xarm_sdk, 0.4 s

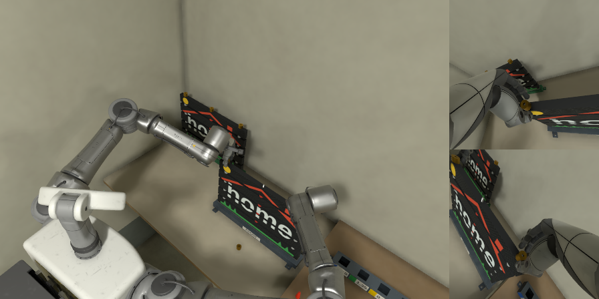R 642 -400 328, 0 -1 -100, 95 31 0, 28, tips 15 28 134, 26 72 135, 6 73 135, -11 44 71. L 689 -28 329, 0 0 -100, -95 -31 0, 28, tips 15 -29 134, 25 -73 136, 7 -73 135, -11 -44 71. Base. Camera -131 -519 1270, 62 39 -68, 56 -83 4
right.set_servo_cartesian([642.4, -400.4, 328.0, 179.8, 0.4, 108.1])
right.set_gripper_position(229)
right.move_thumb(14.9, 28.4, 134.3)
right.move_index(25.7, 72.2, 135.5)
right.move_middle(6.4, 73.0, 134.8)
right.move_ring(-11.0, 43.6, 70.8)
left.set_servo_cartesian([688.7, -27.6, 329.2, 179.9, -0.2, -71.9])
left.set_gripper_position(229)
left.move_thumb(14.9, -28.5, 134.4)
left.move_index(25.4, -72.5, 135.8)
left.move_middle(6.6, -72.8, 135.0)
left.move_ring(-10.9, -43.7, 71.5)
base.move(0.0, 0.0, 0.0)

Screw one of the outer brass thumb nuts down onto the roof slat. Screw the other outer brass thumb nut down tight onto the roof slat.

right.set_servo_cartesian([642.6, -398.1, 328.6, 179.7, 0.1, 109.9])
right.set_gripper_position(152)
right.move_thumb(15.9, 32.9, 134.3)
right.move_index(25.7, 67.7, 135.5)
right.move_middle(6.4, 69.0, 134.8)
right.move_ring(-11.0, 43.4, 70.3)
left.set_servo_cartesian([688.0, -25.7, 330.2, 179.8, -0.1, -69.8])
left.set_gripper_position(145)
left.move_thumb(15.9, -33.0, 134.4)
left.move_index(25.4, -65.5, 135.4)
left.move_middle(6.6, -69.3, 135.0)
left.move_ring(-10.9, -43.7, 71.6)
base.move(0.0, -0.1, 0.0)
